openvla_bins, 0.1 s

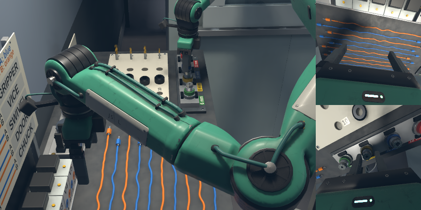R 103 -141 1413, 2 81 59, 26 -57 78, 34. L -144 107 812, 3 81 59, 1 -59 81, 110. Base. Camera 1676, -2 -81 -59

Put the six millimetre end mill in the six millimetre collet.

121 118 139 128 128 128 49 128 128 128 128 128 128 255 128 128 128
